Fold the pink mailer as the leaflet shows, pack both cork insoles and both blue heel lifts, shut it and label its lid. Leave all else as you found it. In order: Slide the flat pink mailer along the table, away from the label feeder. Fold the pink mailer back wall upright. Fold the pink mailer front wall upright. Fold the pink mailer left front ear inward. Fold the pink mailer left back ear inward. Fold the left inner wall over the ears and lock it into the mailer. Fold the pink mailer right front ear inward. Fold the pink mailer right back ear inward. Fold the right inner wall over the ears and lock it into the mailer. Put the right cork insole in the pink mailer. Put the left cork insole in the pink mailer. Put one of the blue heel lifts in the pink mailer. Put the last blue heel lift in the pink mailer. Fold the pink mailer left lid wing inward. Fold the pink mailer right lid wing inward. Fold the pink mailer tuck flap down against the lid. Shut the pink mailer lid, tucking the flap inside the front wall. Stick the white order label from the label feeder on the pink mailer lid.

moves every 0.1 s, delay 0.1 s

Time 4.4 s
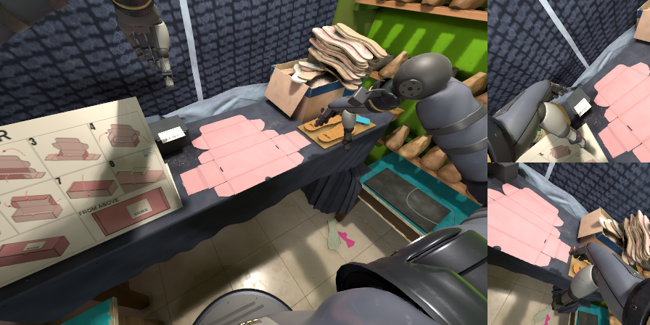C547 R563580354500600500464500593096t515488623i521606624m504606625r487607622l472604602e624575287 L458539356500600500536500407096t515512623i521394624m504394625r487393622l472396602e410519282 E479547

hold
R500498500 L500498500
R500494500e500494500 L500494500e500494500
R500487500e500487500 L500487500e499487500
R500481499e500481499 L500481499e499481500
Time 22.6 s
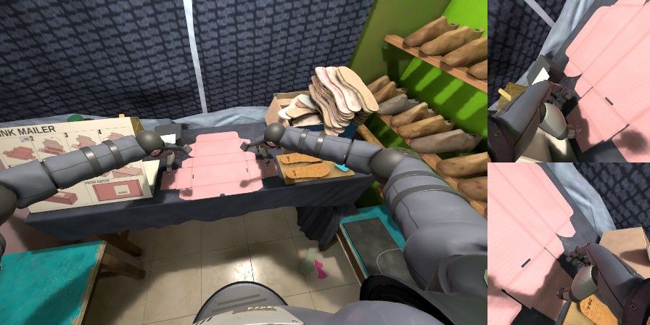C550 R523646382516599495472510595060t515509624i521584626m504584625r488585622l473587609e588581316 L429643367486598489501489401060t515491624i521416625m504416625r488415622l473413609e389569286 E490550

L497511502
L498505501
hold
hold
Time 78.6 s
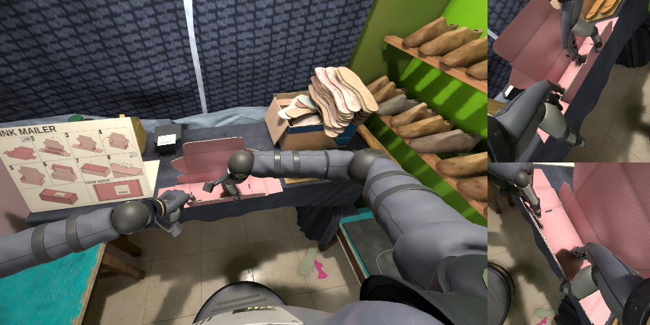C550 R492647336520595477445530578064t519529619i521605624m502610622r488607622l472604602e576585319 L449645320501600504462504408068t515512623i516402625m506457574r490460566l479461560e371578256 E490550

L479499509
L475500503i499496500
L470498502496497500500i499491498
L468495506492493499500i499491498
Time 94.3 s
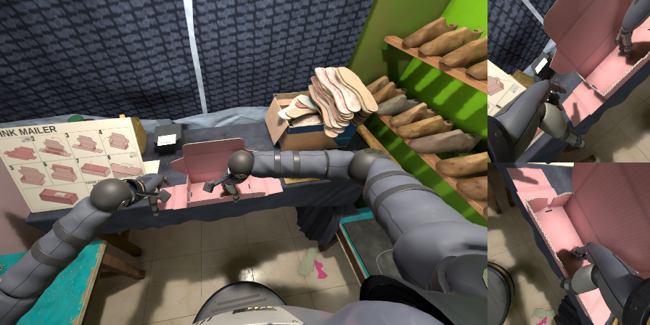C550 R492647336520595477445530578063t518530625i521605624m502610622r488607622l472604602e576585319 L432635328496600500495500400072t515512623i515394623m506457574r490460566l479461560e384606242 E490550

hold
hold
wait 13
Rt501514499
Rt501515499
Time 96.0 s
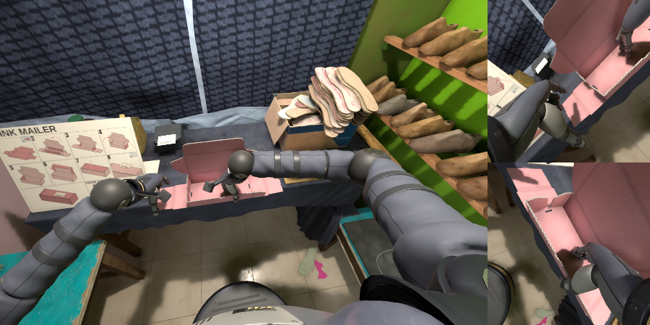C550 R492647336520595477445530578063t518530625i521605624m502610622r488607622l472604602e576585319 L432635328496600500495500400072t515512623i515394623m506457574r490460566l479461560e384606242 E490550

hold
hold
hold
hold
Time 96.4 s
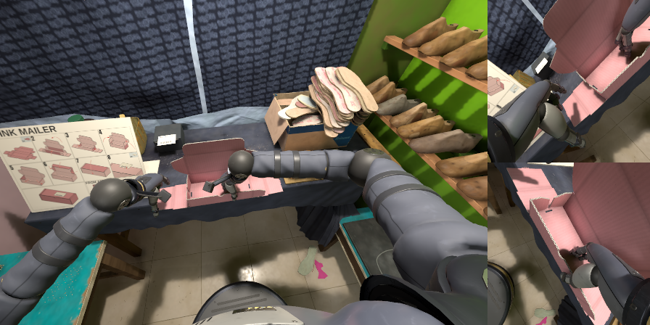C550 R492647336520595477445530578052t519541625i521605624m502611621r488607622l472604602e576585319 L432635328496600500495500400072t515512623i515394623m506457574r490460566l479461560e384606242 E490550

hold
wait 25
L494503497500506499500t500493502i500508502
L486506493501514499500t500488503i500512503m500500499r500499499l500500499
R503512496 L477509488502523498500t500494502i500506502m500499500r500499500l501500500
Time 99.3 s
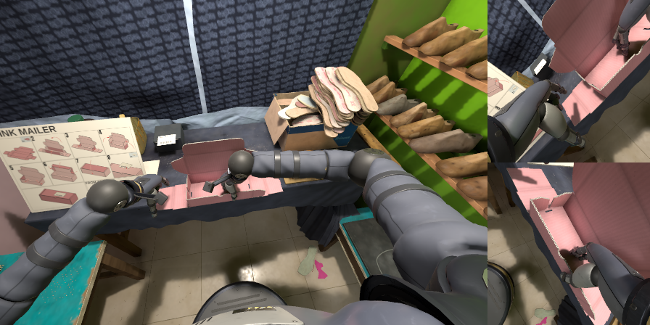C550 R492647336520595477445530578052t519541625i521605624m502611621r488607622l472604602e576585319 L429636326497600501486501401063t515507624i515401625m506457574r490460566l479461559e380603238 E490550

L472511485502530497500t500498500
L470512485503532497500m500500501r500500501
L471513487504530496500
L474514490504525495500e485468487
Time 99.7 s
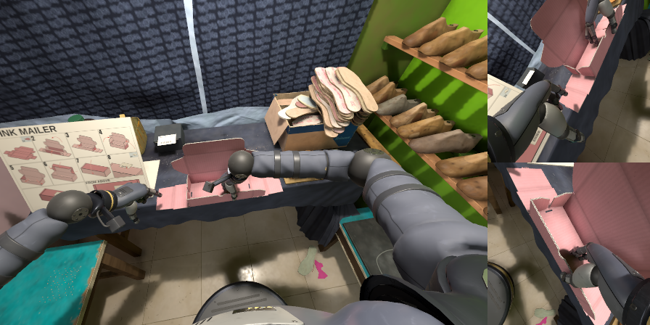C550 R492647336520595477445530578052t519541625i521605624m502611621r488607622l472604602e576585319 L418640320503600506444506417061t515505624i515401626m506456574r490460566l479461560e369585227 E490550

L476515493505519494500
L481518495507512493500
L485520496509505491500
L488523497512501488500
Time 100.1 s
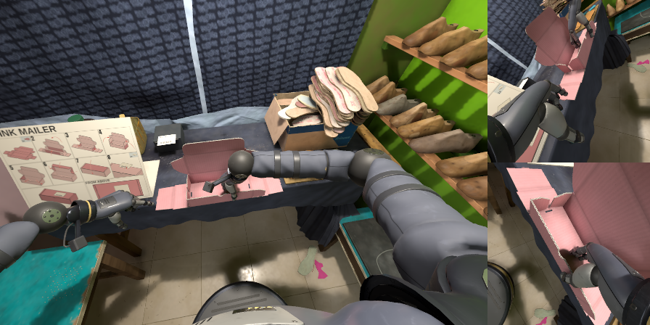C550 R492647336520595477445530578052t519541625i521605624m502611621r488607622l472604602e576585319 L410647317515598515431521430061t515505624i515401626m506456575r490460566l479461560e367581223 E490550

L489526498515500486500
L491527499515500485500
L493525500514500486500
L498524501512500489500
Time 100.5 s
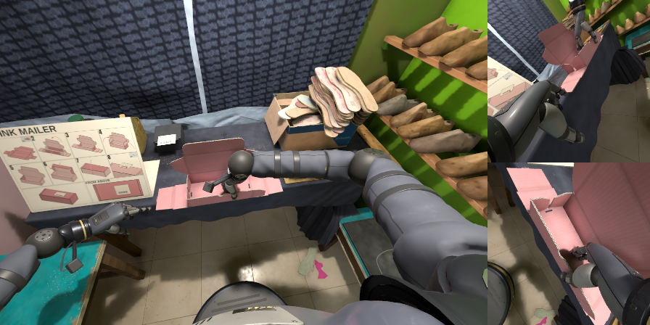C550 R492647336520595477445530578052t519541625i521605624m502611621r488607622l472604602e576585319 L406657317535587535439549438061t515505624i515401626m506456575r490460566l479461560e378599215 E490550

L503524502510499491500
L506521504508498493500
L507516505506497495500
L510510506503498497500
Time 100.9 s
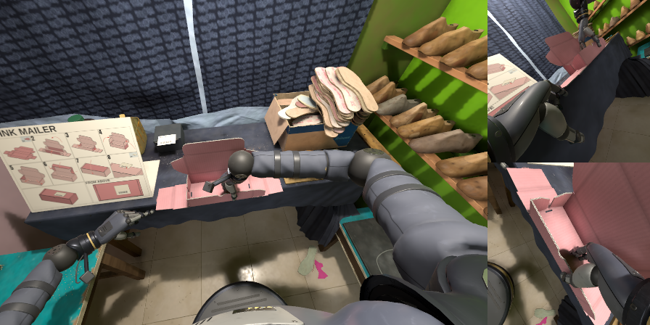C550 R492647336520595477445530578052t519541625i521605624m502611621r488607622l472604602e576585319 L409665318543577546447563443061t515505624i515401626m506456575r490460566l479461560e389611216 E490550

L515505506e505504502
L516501506500500500500e501501501
L516500505
L512497504500501500500
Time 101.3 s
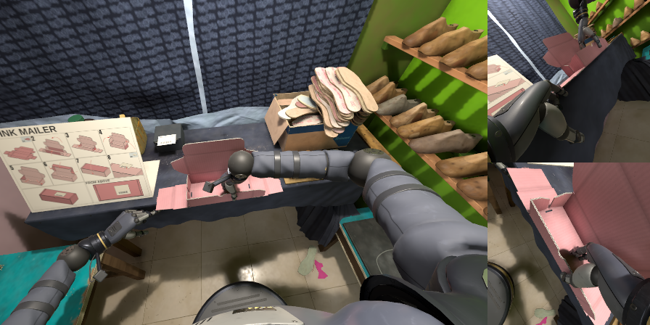C550 R492647336520595477445530578052t519541625i521605624m502611621r488607622l472604602e576585319 L414666320543576548448565444061t515505624i515401626m506456575r490460566l479461560e391613216 E490550

L505492503500503500500
L499486504500505500500
L498481504499507500500
L500476506499509500500i500500499
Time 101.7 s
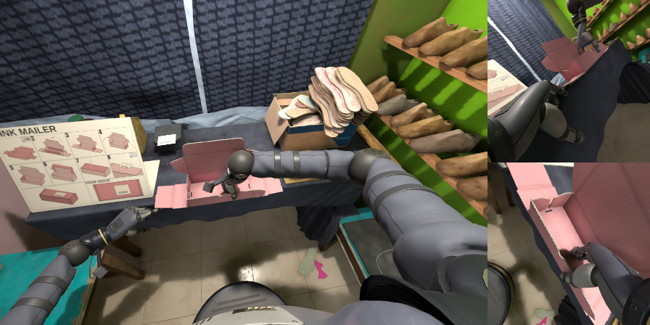C550 R492647336520595477445530578052t519541625i521605624m502611621r488607622l472604602e576585319 L416662321546576545445564447061t515505624i515402626m506456575r490460566l479461560e389612217 E490550

L502474509499510501500
L504473512499512502500e484486520
L506473514498514502500e485485525
L511473516497515503500i499498499
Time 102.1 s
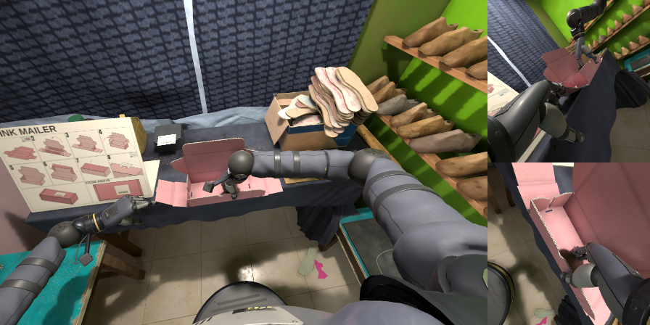C550 R492647336520595477445530578052t519541625i521605624m502611621r488607622l472604602e576585319 L418649325551578535434562457060t515505624i515403625m506456575r490460566l479461560e382605226 E490550

L515473517497516504500
L516477516497515505500i499498500
L515482514497512505500
L510489509498508503500i500498500
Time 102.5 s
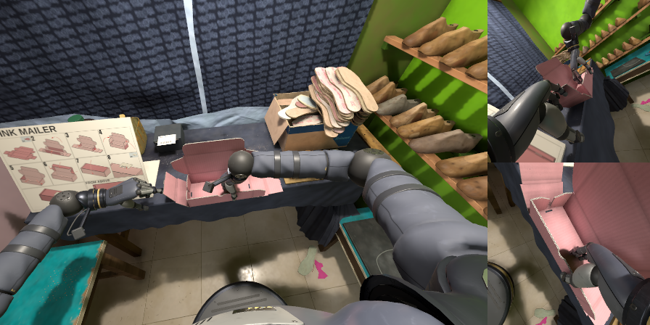C550 R492647336520595477445530578052t519541625i521605624m502611621r488607622l472604602e576585319 L424640330552583521423556469061t515505624i515402625m506456575r490460566l479461560e380602237 E490550

Li500498500
hold
L500501501500500500500
Lt500497500i501500499
L503500503500501500500t500489500i501509500
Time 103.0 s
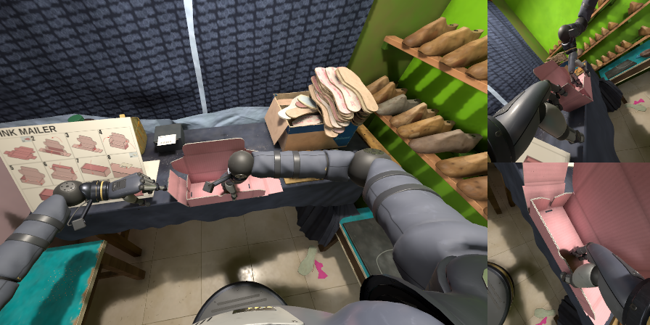C550 R492647336520595477445530578052t519541625i521605624m502611621r488607622l472604602e576585319 L426638331551584518421554472061t515505624i514402626m506456575r490460566l479461560e380601242 E490550

L507499505501502499500t500487500i500511500
L513497508501504499500t500488500i500512500
L518495510502505498500t500488500i500511500
L520495511502505498500t500488500i500511500
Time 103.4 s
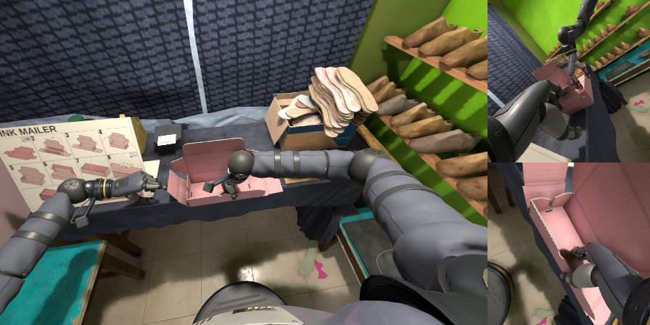C550 R492647336520595477445530578052t519541625i521605624m502611621r488607622l472604602e576585319 L430636333553583517420556476041t515492624i515416625m506456575r490460566l479461560e382603246 E490550

L520496510502505498500t500489500i500512500
L518497508502504496500t500491500i500512500
L515499507502503495500t500492500i500505500
L513501506503502493500t500492500i500505500e508506507
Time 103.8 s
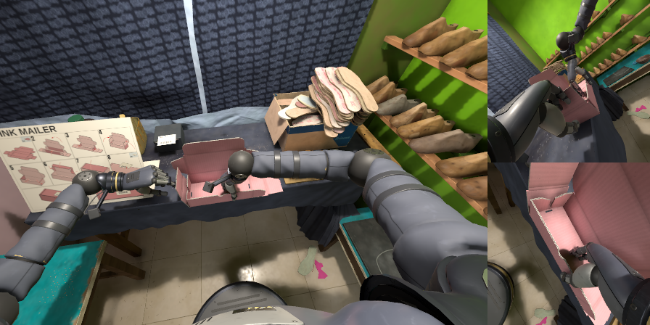C550 R492647336520595477445530578052t519541625i521605624m502611621r488607622l472604602e576585319 L438634336558580516422560483020t515479624i515431625m506457574r490460566l479461560e386606251 E490550

L512501505503502492500t501496499i501506499m500500499r500500499
L511502504502501492500t502483495i503521494m500500497r500500497l500500498
L510501504502500492500t503471489i505531487l500500497
L508501504502500493500i504526488m500500497r500500497
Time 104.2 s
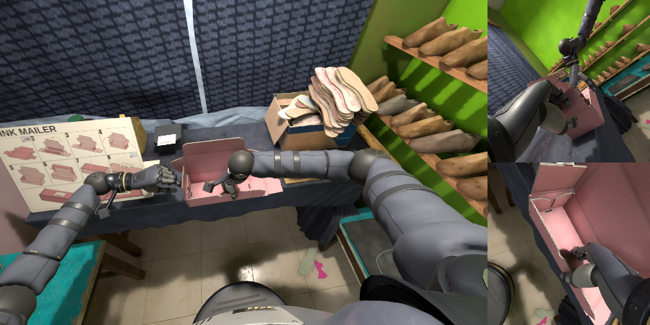C550 R492647336520595477445530578052t519541625i521605624m502611621r488607622l472604602e576585319 L443634337566573518428568488008t516471623i516440624m506457573r490460565l479461559e389608252 E490550

L507502504502500494500t499510504i497484505m500500499r500500499l500500499
L506505504502499494500t499512504i496479506m500500502r500500502l500500502
L506507505501499494500i497482505r500500502l500500502
L506507504501499495500i498487503r500500502
